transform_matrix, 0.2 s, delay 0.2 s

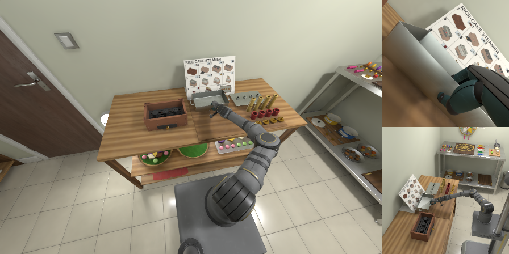R 680 -164 31, 41 0 -91, 91 0 41, 0, tips 16 41 99, 18 56 108, 4 50 107. Base. Camera 14 143 711, 61 -13 -79, -20 -98 0
matrix: 0.000 0.911 0.413 0.680 1.000 0.000 0.001 -0.164 0.001 0.413 -0.911 0.031; gripper: 0.000; thumb: 0.016 0.041 0.099; index: 0.018 0.056 0.108; middle: 0.004 0.050 0.107
base: 0.000 0.000 0.000

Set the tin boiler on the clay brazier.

matrix: -0.001 0.907 0.421 0.681 1.000 0.000 0.001 -0.164 0.001 0.421 -0.907 0.039; thumb: 0.018 0.057 0.089; index: 0.018 0.049 0.106; middle: 0.004 0.043 0.104
